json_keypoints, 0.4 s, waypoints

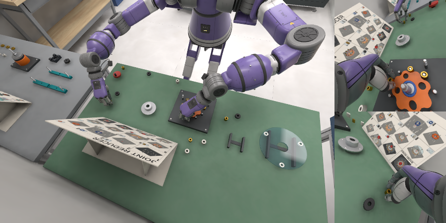R 587 -372 23, 0 0 -100, 87 50 0, 16, tips 15 32 125, 24 63 126, 6 62 126, -10 40 65. L 545 61 40, -3 3 -100, -64 76 5, 10, tips 15 -34 124, 24 -57 126, 6 -60 125, -10 -43 56. Base. Camera 876 135 696, -42 -24 -88, -36 93 -8
{"right": {"points": [588.0, -372.3, 143.2, 571.9, -381.1, 23.2, 602.9, -363.2, 23.1], "thumb": [14.9, 31.6, 124.7], "index": [23.6, 62.7, 125.5], "middle": [6.2, 62.1, 125.8], "ring": [-9.7, 39.7, 65.4]}, "left": {"points": [548.6, 57.1, 159.6, 535.2, 72.5, 40.4, 554.5, 49.6, 39.0], "thumb": [15.3, -33.8, 124.1], "index": [24.3, -57.0, 125.6], "middle": [5.9, -60.4, 125.4], "ring": [-9.9, -42.7, 55.6]}, "base": [0.0, 0.0, 0.000]}

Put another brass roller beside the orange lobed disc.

{"right": {"points": [587.5, -371.9, 139.2, 578.7, -377.1, 19.2, 596.1, -367.2, 19.2], "thumb": [15.0, 35.0, 123.9], "index": [23.6, 56.5, 125.6], "middle": [6.3, 58.2, 125.1], "ring": [-9.7, 39.7, 65.5]}, "left": {"points": [548.6, 56.9, 179.6, 531.5, 77.0, 60.7, 558.3, 45.1, 58.7], "thumb": [15.3, -28.6, 124.2], "index": [23.3, -64.0, 125.6], "middle": [5.9, -63.4, 125.4], "ring": [-9.9, -41.7, 60.6]}, "base": [0.9, -0.3, 0.000]}
